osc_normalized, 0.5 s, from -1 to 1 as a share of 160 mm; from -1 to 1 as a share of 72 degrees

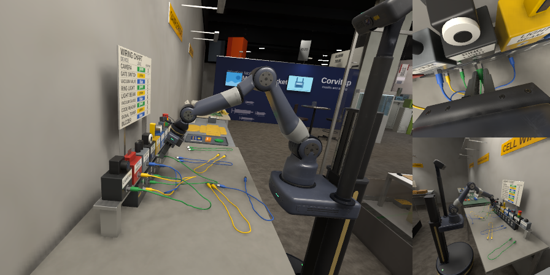R 701 27 143, 47 -2 -88, -1 -100 1, 12. Base. Camera 529 899 474, -2 -97 -26, -100 0 9

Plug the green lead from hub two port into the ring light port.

[0.094, -0.005, 0.010, -0.001, -0.005, 0.000, 0.99, 0.000, 0.000, 0.000]
